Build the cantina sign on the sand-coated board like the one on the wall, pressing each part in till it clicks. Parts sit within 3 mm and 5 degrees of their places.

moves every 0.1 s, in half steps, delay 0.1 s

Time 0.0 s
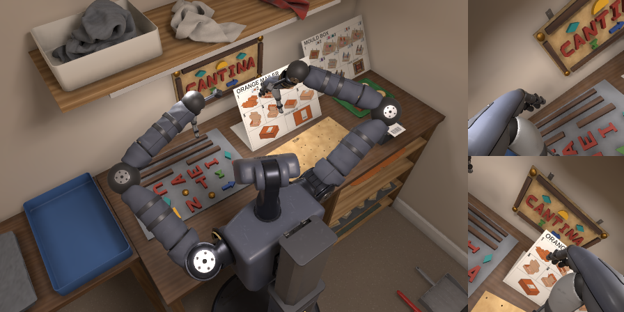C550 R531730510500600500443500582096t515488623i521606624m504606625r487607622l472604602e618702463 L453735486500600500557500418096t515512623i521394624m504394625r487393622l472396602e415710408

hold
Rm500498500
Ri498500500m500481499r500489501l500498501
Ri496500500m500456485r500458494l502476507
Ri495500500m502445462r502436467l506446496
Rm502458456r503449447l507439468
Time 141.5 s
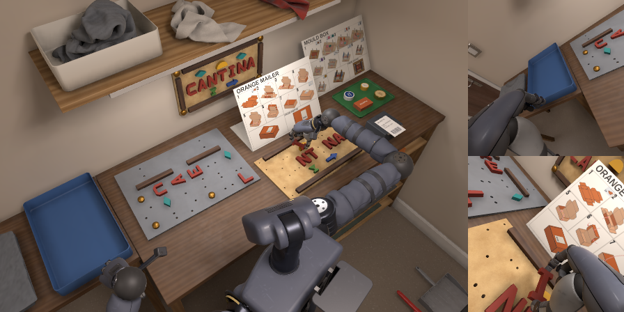C550 R568793514500600500421500561033t515513624i514578625m507544563r490542556l478542551e632740437 L419750347500600500573500432096t515512623i521394624m504394625r487393622l472396602e420741262

R599504515500536500500
R593512514500534500500
R569524510500524498500
R542532507500514498500
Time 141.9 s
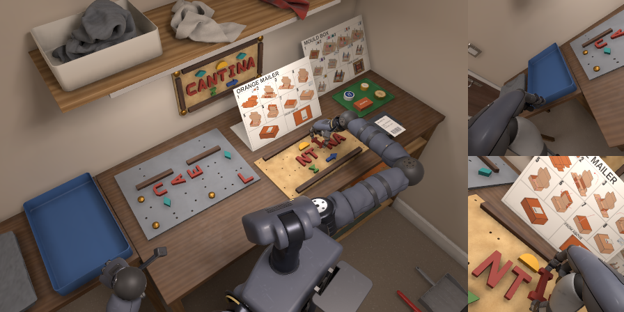C550 R588795517500600500438500579033t515513624i514578625m507544563r490542556l478542551e636736428 L419750347500600500573500432096t515512623i521394624m504394625r487393622l472396602e420741262

R516524504
R504508500500502500500
R500500500
hold
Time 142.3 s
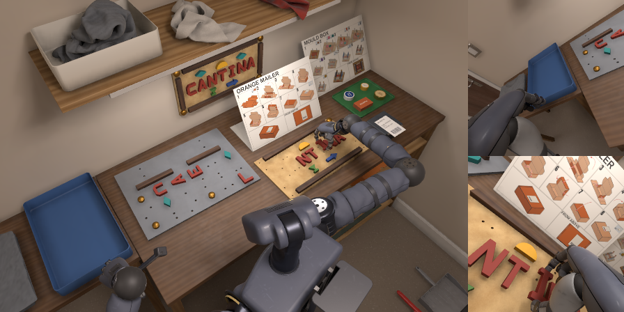C550 R592799517500600500442500581033t515513624i514578625m507544563r490542556l478542551e637736427 L419750348500600500573500432096t515512623i521394624m504394625r487393622l472396602e420741262

R500502500
R498510498
R496516498
R498518500
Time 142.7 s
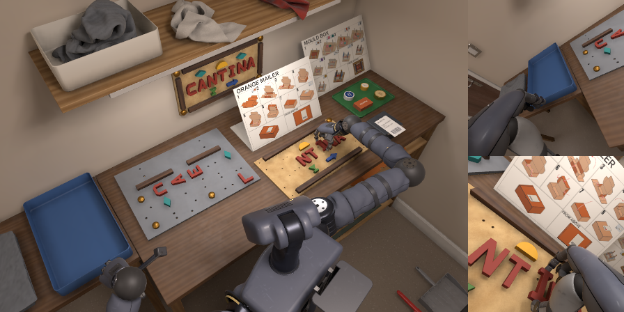C550 R592800517500600500442500581033t515513624i514578625m507544563r490542556l478542551e637736427 L419750348500600500573500432096t515512623i521394624m504394625r487393622l472396602e420741262

R500516502
R502514504
R502510504
R500510502
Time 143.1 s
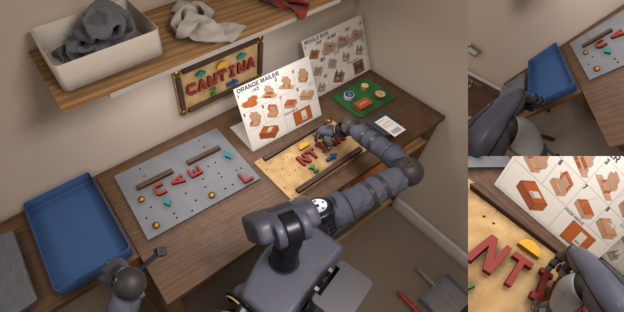C550 R592804518500600500442500581033t515513624i514578625m507544563r490542556l478542551e636737428 L419750347500600500573500432096t515512623i521394624m504394625r487393622l472396602e420741262

R498512500
hold
hold
hold
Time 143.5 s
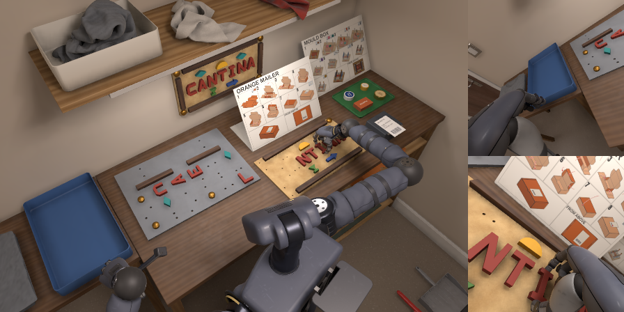C550 R592805518500600500442500581033t515513624i514578625m507544563r490542556l478542551e636737428 L419750347500600500573500432096t515512623i521394624m504394625r487393622l472396602e420741262

Rt500508499i502491499
R500498500t500499500i500499500
Rt500498500i500501500
R500496500t500498500i499503500
R500486500496500498500t500497500i500504500
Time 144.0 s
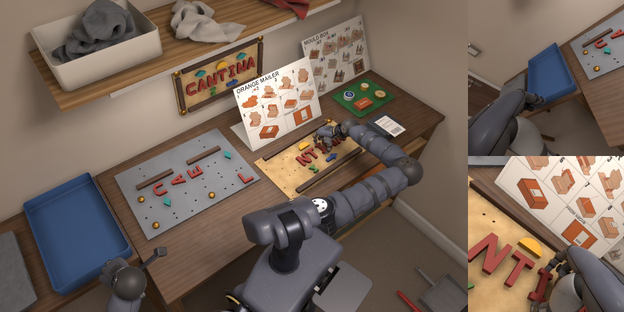C550 R592805518500600500442500581036t515510624i514579625m507544563r490542556l478542551e636737428 L419750348500600500573500432096t515512623i521394624m504394625r487393622l472396602e420741262

R500478500493500493500t500497500i500504500
R505476494493500493500t500499500i500504500m500499503r500499502l500499501
R510480485492500495500i500502500m500500506l501497503
R523488470490500495500m500500506r500499506l501498505
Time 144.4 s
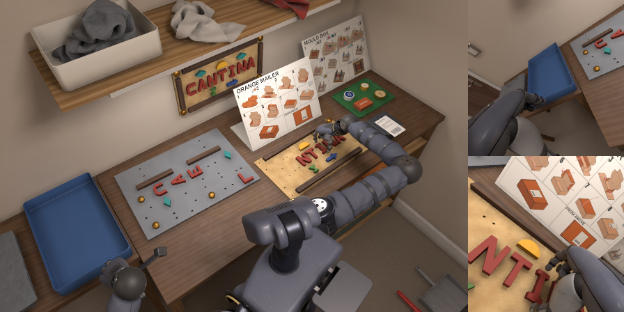C550 R592801517504600496442505581041t515508624i514584625m507544564r490542557l478541551e636736429 L419750348500600500573500432096t515512623i521394624m504394625r487393622l472396602e420741262

R531496459490500495500i501500500m500500506
R524506468m500500505l500500502
R510512485498500498500r500500502l500500502
R502518498m500500502r500500502
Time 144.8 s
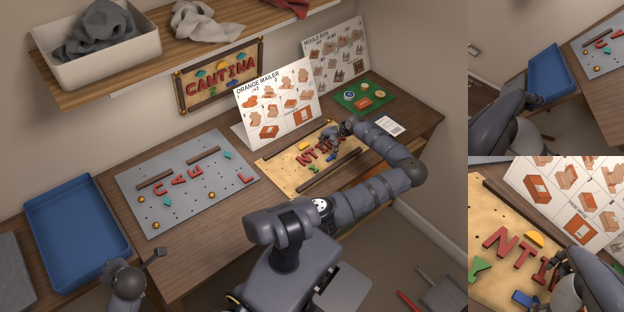C550 R597800510507599491442512581041t515508624i515584625m507544572r490541562l479539556e637733424 L419750347500600500573500432096t515512623i521394624m504394625r487393622l472396602e420741262

R500524500r500500502
R502532498r500500502l500500502
R504538498i500502501r500500502
R504538500i500503501
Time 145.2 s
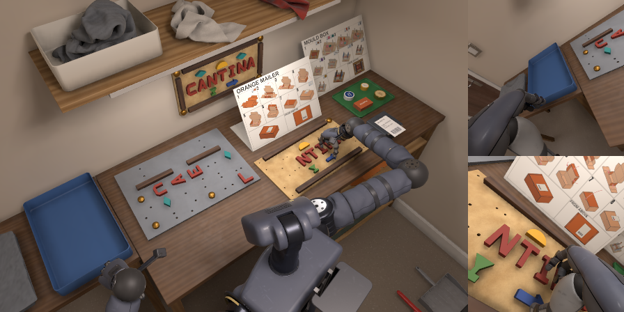C550 R597802510506600493442510581040t515508624i515583624m507544574r490541564l478539558e637734424 L419750347500600500573500432096t515512623i521394624m504394625r487393622l472396602e420741262

Rl501500501
Ri501505502
Ri501506502
Ri501507502
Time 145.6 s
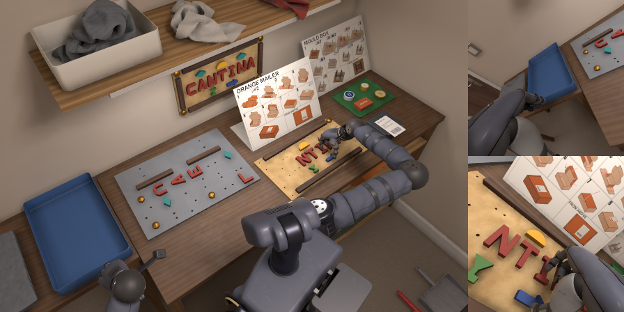C550 R597802510505600495442507581039t515508624i514582624m507544574r490541566l479539559e638734423 L419750346500600500573500432096t515512623i521394624m504394625r487393622l472396602e420741262

R504538498
Ri501507501
hold
hold
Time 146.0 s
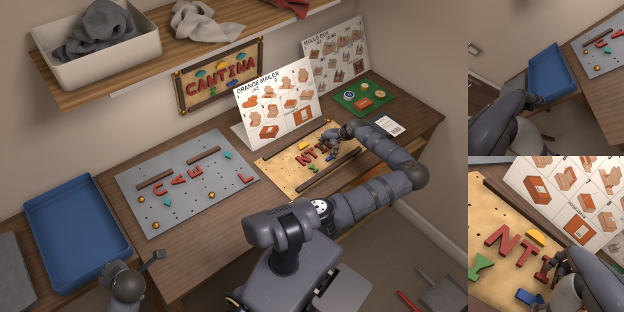C550 R597802510505600495442506581040t515508624i515584626m507544574r490541566l479539559e638734423 L419750346500600500573500432096t515512623i521394624m504394625r487393622l472396602e420741262

R504526500t500505500i501500500m500500501
R504510500
R502496502i500499499
R500480500t500502500i500497500
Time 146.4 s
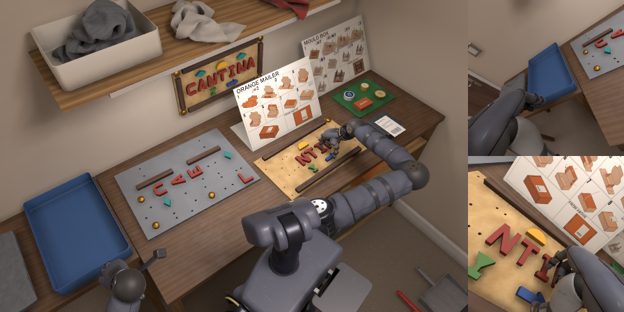C550 R597802510505600494442508581038t515512624i515586626m507543574r490541566l479539559e638734423 L419750347500600500573500432096t515512623i521394624m504394625r487393622l472396602e420741262

R488464497496496498500i500496500
R471458493498492498500t500499500i500499500
R439468487500484500500t500504500i500495500m500500499e497504512
R411484482500476502500t500501500i500497500m499500500
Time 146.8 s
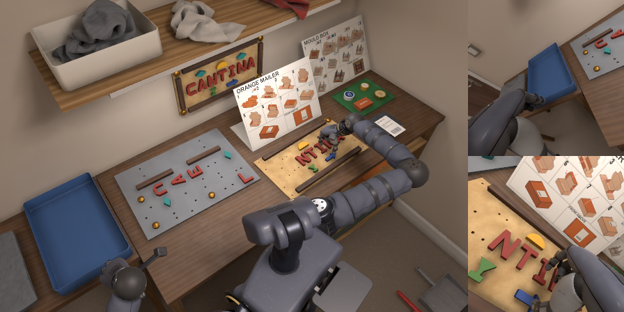C550 R595795509508599491440512579035t515513624i515583626m507543574r490541566l479539559e637733424 L419749347500600500573500432096t515512623i521394624m504394625r487393622l472396602e420741262

R398494481500474502500t500504500i500496500
R394498478500474502500t500499500i500499500
R394500476500472504500
R394500476500472504500i500501500
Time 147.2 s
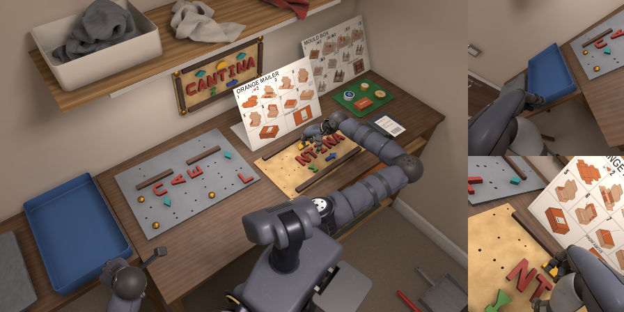C550 R574793505508599493426511567030t515516624i515579626m506543574r490541566l479539559e635734430 L419750348500600500573500432096t515512623i521394624m504394625r487393622l472396602e420741262

R396500478500472504500
R396500480500472502500
R396500478500472502500
R394500478502472504500
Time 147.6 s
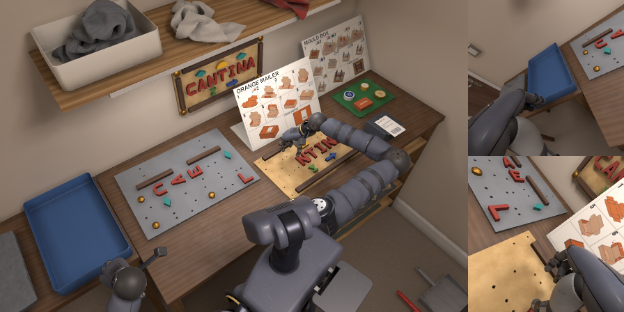C550 R551793501507600494414509550032t515514624i515580626m506543574r490541566l479539559e629739441 L419750347500600500573500432096t515512623i521394624m504394625r487393622l472396602e420741262

R394500478502474504500
R396500478500474504500
R396502478500472502500
R396500478502472502500
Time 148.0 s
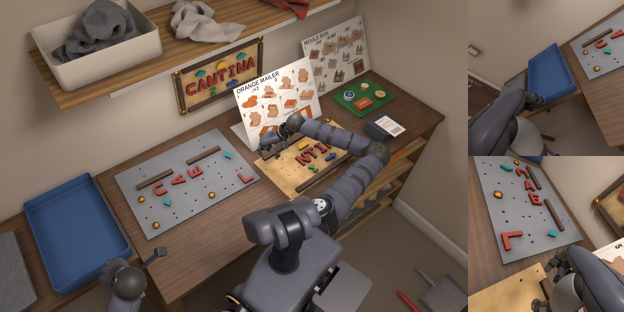C550 R528793496506600496405507531032t515514624i515580626m506543574r490541566l479539559e618747455 L419750347500600500573500432096t515512623i521394624m504394625r487393622l472396602e420741262

R396500478502474504500
R396500478500474504500e414536551
R396500476500472502500e408530546
R394500476502472502500e405526540
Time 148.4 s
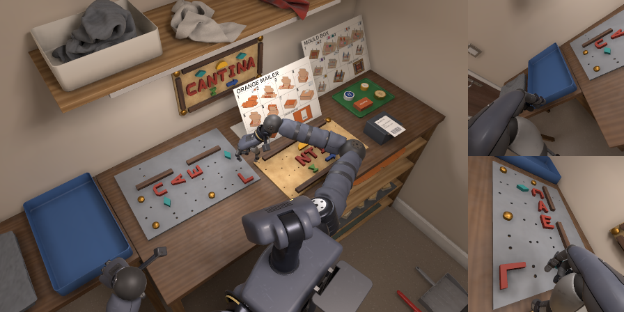C550 R505793492505600497401505511032t515514624i515580626m506543574r490541566l479539559e601756467 L419750347500600500573500432096t515512623i521394624m504394625r487393622l472396602e420741262

R394500478502472504500
R396500478500472504500
R396500478500474504500
R396500478502474502500
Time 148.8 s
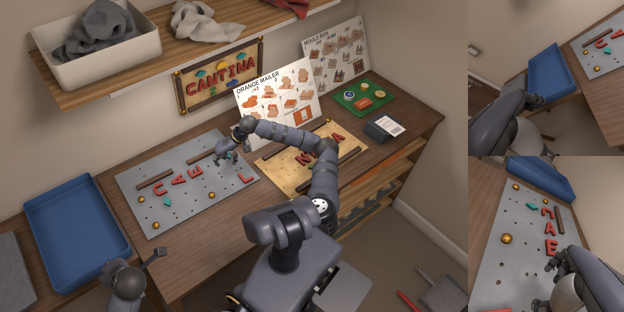C550 R482793487504600498401504490032t515514624i515580626m506543574r490541566l479539559e579761475 L419750347500600500573500432096t515512623i521394624m504394625r487393622l472396602e420741262

R396500478502472502500
R396500476502472504500
R396500476500474504500
R396500478500474504500e389492482
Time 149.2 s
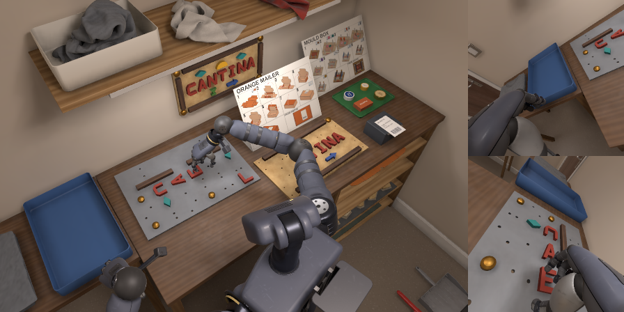C550 R460793482502600499405502469032t515514624i515580626m506543574r490541566l479539559e555764476 L419750347500600500573500432096t515512623i521394624m504394625r487393622l472396602e420741262

R398504479502472502500e386484473
R404510479502474502500
R427524486502482502500
R456532493502490502500
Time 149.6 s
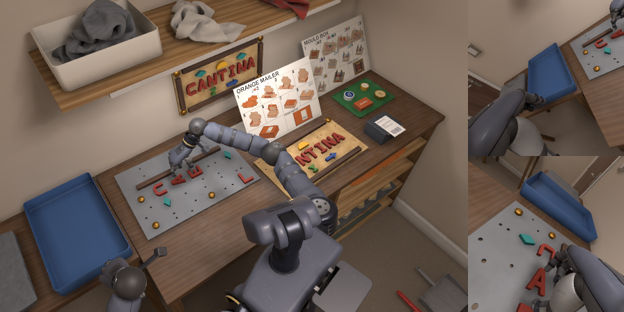C550 R437794478501600499413501451032t515514624i515580626m506543574r490541566l479539559e530761471 L419750347500600500573500432096t515512623i521394624m504394625r487393622l472396602e420741262

R484524498
hold
R502500502500500502500
hold
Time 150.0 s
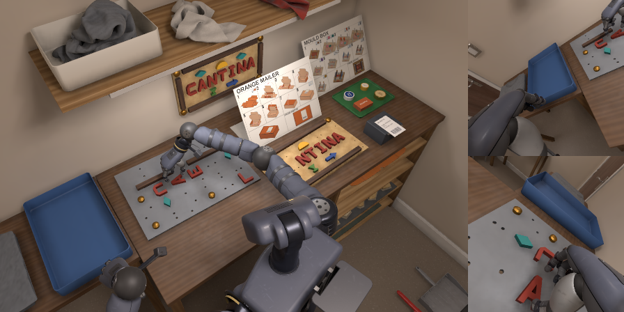C550 R432799476500600500415500447032t515514624i515580626m506543574r490541566l479539559e524763467 L419750348500600500573500432096t515512623i521394624m504394625r487393622l472396602e420741262

hold
R502510500
R502520498
R502526500
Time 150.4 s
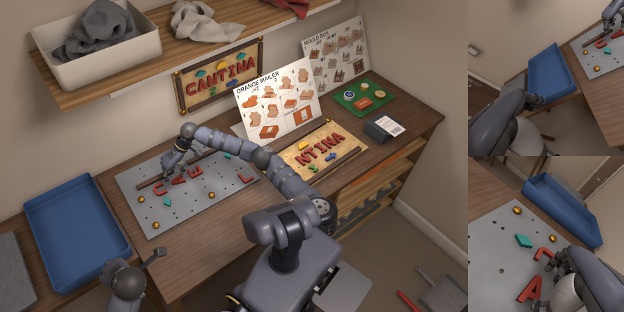C550 R432800477500600500415500447032t515514624i515580626m506543574r490541566l479539559e524763467 L419750347500600500573500432096t515512623i521394624m504394625r487393622l472396602e420741262

R500526500
R500522500
R500514500
hold
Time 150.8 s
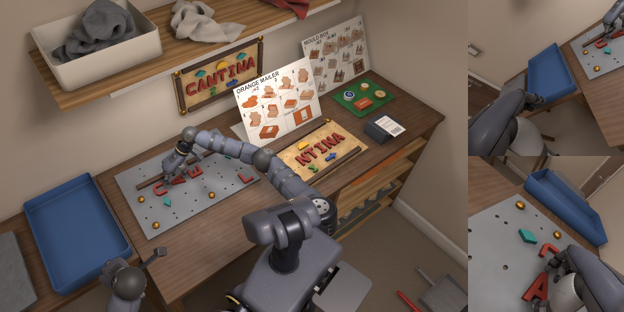C550 R432805477500600500415500447032t515514624i515580626m506543574r490541566l479539559e524766467 L419750347500600500573500432096t515512623i521394624m504394625r487393622l472396602e420741262

hold
hold
Rt500505500i500495500
hold
Rt500505500i500495500
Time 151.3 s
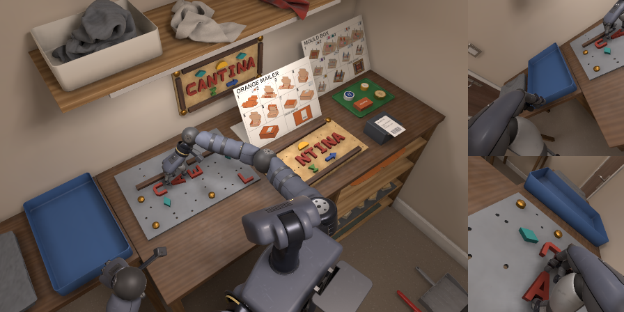C550 R432806477500600500415500447029t515516624i515578626m506543574r490541566l479539559e524766467 L419750347500600500573500432096t515512623i521394624m504394625r487393622l472396602e420741262

Rt500504500i500494500
Rt501500500i500498500
Rt500505499i500494499m501500499
Rt501511498i501489498m501500497r500500497l500500498
Rt501516497i502484497
R500496500m500500497r500500497l501500497
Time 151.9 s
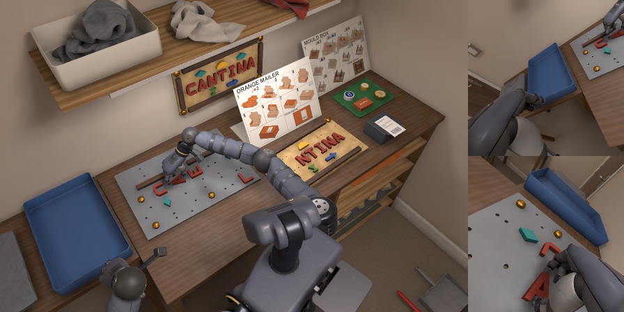C550 R432806477500600500415500447024t515519624i515574625m506543573r490541565l479539559e524766467 L419750347500600500573500432096t515512623i521394624m504394625r487393622l472396602e420741262

R500486500t501517497i502484497m500500497r500500497l501501497
R502472500m500500497
R506458499500502500500m500500497r500500497l500500498
R528452503500510500500i501484496m500500497r500500497l500500498
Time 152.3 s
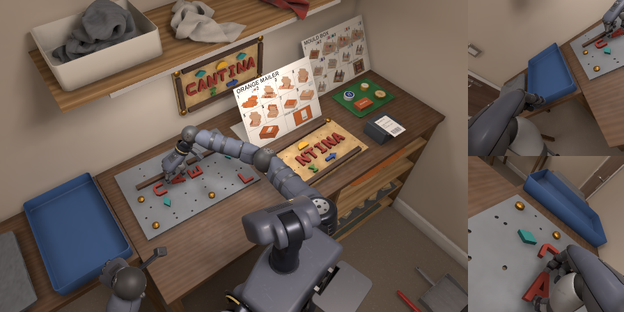C550 R432803477500600500415500447023t515520624i516573626m507543569r490541561l479540555e524765467 L419750348500600500573500432096t515512623i521394624m504394625r487393622l472396602e420741262

R559454509500520500500
R587466516500530500500m500500497r500501497l500501498e608494540
R601486515500534500500
R605498516498536500500
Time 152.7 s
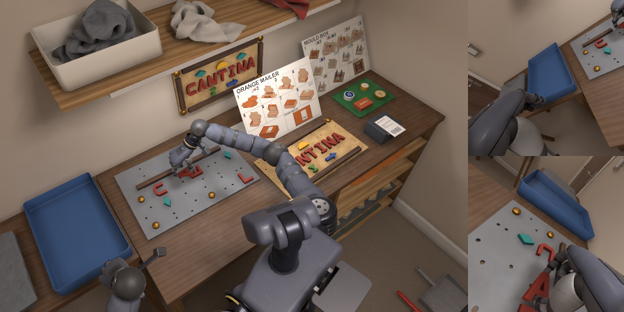C550 R443794478500600500409500459023t515520624i515573625m507544566r491541558l479540553e539763473 L419750347500600500573500432096t515512623i521394624m504394625r487393622l472396602e420741262

R605500514498536498500m500501498r499501499l500501499
R603500513500536498500
R603500515500536500500
R605500516498534500500
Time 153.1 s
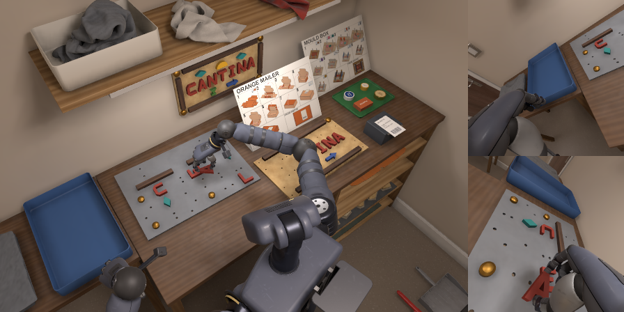C550 R466793482500600501401500485024t515520624i515573625m507544563r490542557l478541552e565763476 L419750348500600500573500432096t515512623i521394624m504394625r487393622l472396602e420741262

R605500516498534498500
R603498515500536498500
R603498515500536500500
R605500516500536500500
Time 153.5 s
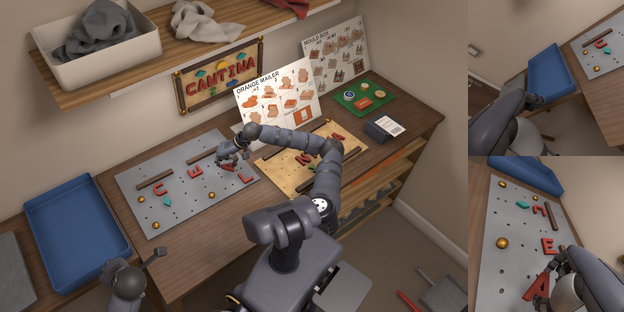C550 R488793485500600500401500512024t515520624i515573625m507545563r490542557l478541552e590760472 L419750348500600500573500432096t515512623i521394624m504394625r487393622l472396602e420741262

R605500516498534500500
R603500515498534500500
R603500515500536498500
R603500515500536498500e576456434
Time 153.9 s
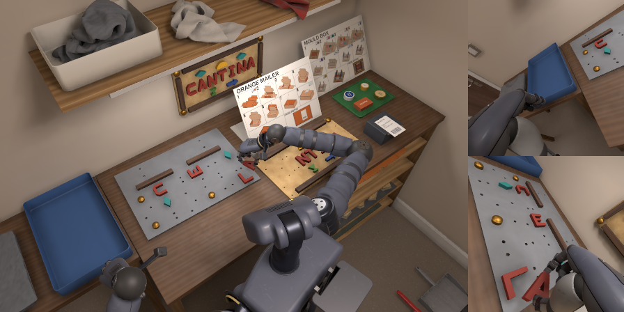C550 R511793488500600500407500538024t515520624i515573625m507545563r490542557l478541552e611751461 L419750348500600500573500432096t515512623i521394624m504394625r487393622l472396602e420741262

R603500515500536500500
R605500516500536500500
R605500516498534498500
R603502515498534498500
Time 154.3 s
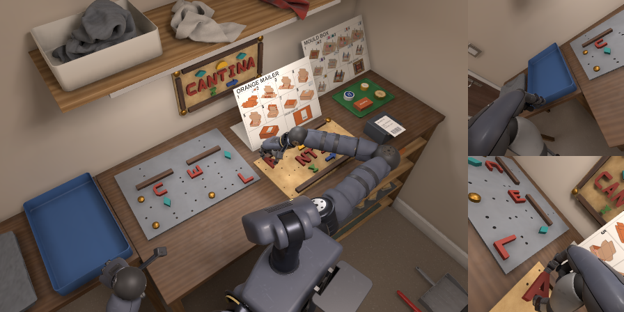C550 R534793491500600500421500561024t515520624i515573625m507545563r490542557l478541552e627741445 L419750347500600500573500432096t515512623i521394624m504394625r487393622l472396602e420741262

R601508515500536498500
R585518513500530500500e526480443
R555530508500518500500
R528530505500510498500
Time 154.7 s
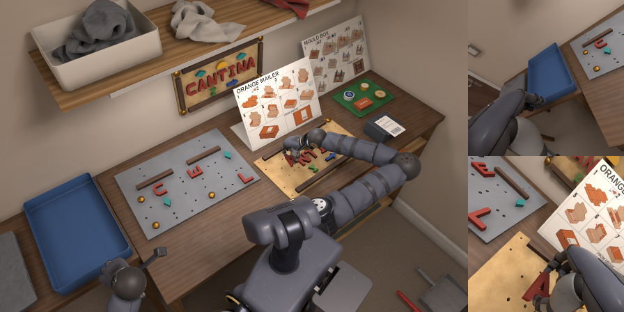C550 R555795494500600500439500579024t515520624i515573625m507545563r490542557l478541552e635734430 L419750347500600500573500432096t515512623i521394624m504394625r487393622l472396602e420741262

R510516503
hold
hold
hold
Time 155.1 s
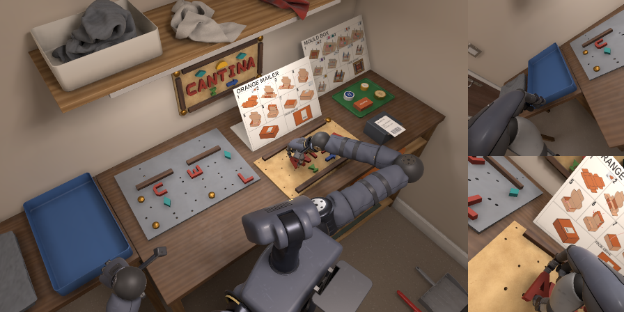C550 R558799495501600500442501582024t515520624i515573625m507545563r490542557l478541552e635733429 L419750348500600500573500432096t515512623i521394624m504394625r487393622l472396602e420741262

R498510500500498502500
R494518499500496502500
R496520502
R500516504500498500500
